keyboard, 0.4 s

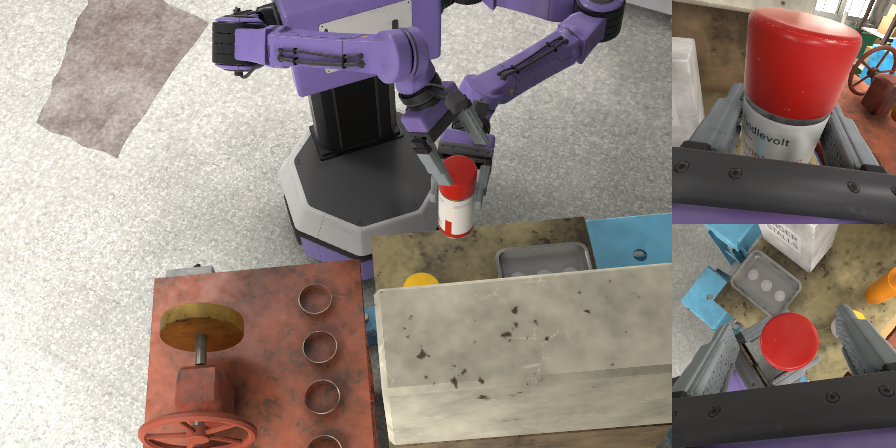R 96 1123 809, 44 83 -35, -63 0 -78, 90. L 91 1232 806, -25 9 -96, -97 0 25, 67. Camera 1462, -8 85 52, 100 10 0

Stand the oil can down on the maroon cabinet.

R> f24 w1 L> x10
